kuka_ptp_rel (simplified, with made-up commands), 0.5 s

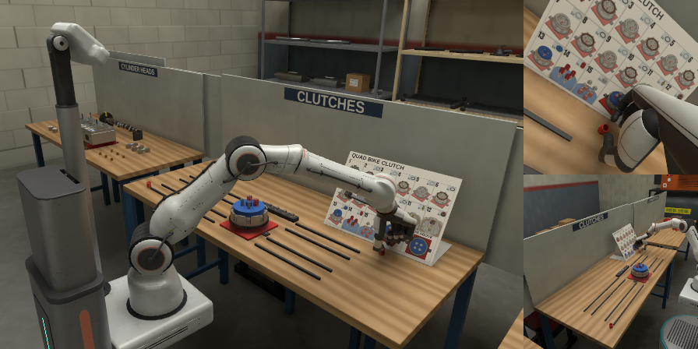R joints 32 40 72 19 48 -67, 745 -310 28, -1 1 -100, 100 6 -1, 15, tips 25 41 154, 24 93 157, 9 62 105, -14 57 93, -31 56 85. Torso joints 389. Base. Camera -380 -932 755, 62 69 -36, 75 -66 2

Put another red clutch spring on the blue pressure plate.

PTP_REL {A1 -0.35, A2 0.51, A3 1.74, A4 1.94, A5 -2.46, A6 -0.75}
GRIP(10.1)
SET_thumb({thumb_x 0.8, thumb_y 4.9, thumb_z 0.0})
SET_index({index_x 1.2, index_y -4.2, index_z 0.1})
